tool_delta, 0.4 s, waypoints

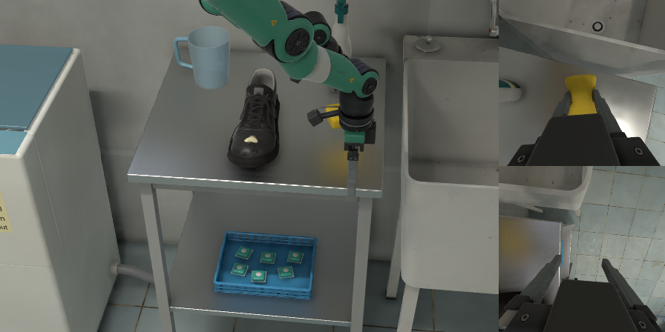R 175 1121 1319, 0 100 0, -13 0 -99, 80. L 200 1129 1571, 38 92 8, 20 0 -98, 41. Base. Camera 1989, -2 64 77, 100 3 0

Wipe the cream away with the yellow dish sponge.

R500500500500500500500 L484454470514503469498 B500500500
